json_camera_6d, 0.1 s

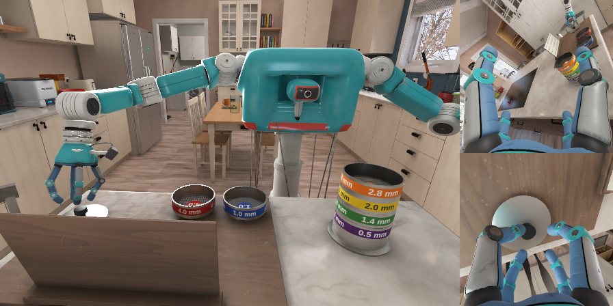R -362 103 558, -4 100 0, -78 -3 -62, 46, tips 0 -30 123, 29 0 123, 0 30 123, -29 0 123. L 635 -156 525, -91 22 -35, -40 -29 87, 126, tips 0 73 123, 73 0 123, 0 -73 123, -73 0 123. Base. Camera 375, 0 -94 -35
{"right": {"position": [-0.362, 0.103, 0.558], "rotation": [0.622, 0.024, -0.783, -0.782, -0.033, -0.622], "gripper": 0.046, "thumb": [0.000, -0.030, 0.123], "index": [0.029, 0.000, 0.123], "middle": [0.000, 0.030, 0.123], "ring": [-0.029, 0.000, 0.123]}, "left": {"position": [0.635, -0.156, 0.525], "rotation": [-0.088, -0.931, -0.354, -0.403, -0.292, 0.867], "gripper": 0.126, "thumb": [0.000, 0.073, 0.123], "index": [0.073, 0.000, 0.123], "middle": [0.000, -0.073, 0.123], "ring": [-0.073, 0.000, 0.123]}, "base": [0.000, 0.000, 0.000]}

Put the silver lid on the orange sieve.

{"right": {"position": [-0.361, 0.110, 0.562], "rotation": [0.622, 0.025, -0.783, -0.782, -0.033, -0.622], "gripper": 0.045, "thumb": [0.000, -0.029, 0.123], "index": [0.029, 0.000, 0.123], "middle": [0.000, 0.029, 0.123], "ring": [-0.029, 0.000, 0.124]}, "left": {"position": [0.635, -0.156, 0.525], "rotation": [-0.088, -0.931, -0.353, -0.403, -0.291, 0.868], "gripper": 0.126, "thumb": [0.000, 0.073, 0.123], "index": [0.073, 0.000, 0.123], "middle": [0.000, -0.073, 0.123], "ring": [-0.073, 0.000, 0.123]}, "base": [0.000, 0.000, 0.000]}
